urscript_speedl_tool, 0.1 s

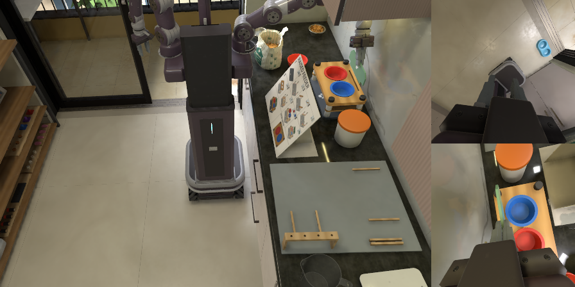R 647 1021 1333, 2 88 -48, -100 1 -4, 5. L -454 1150 1663, 0 100 0, 75 0 67, 36. Base. Camera 1260, -3 77 64, 100 4 0

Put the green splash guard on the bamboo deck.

speedl(in_tool([0.003, 0.000, 0.002, 0.00, 0.00, 0.00]), a=5) # right
rq_move(254) # right
speedl(in_tool([0.000, 0.000, 0.000, 0.00, 0.00, 0.00]), a=5) # left
rq_move(156) # left
set_base([0.050, 0.000, 0.00])
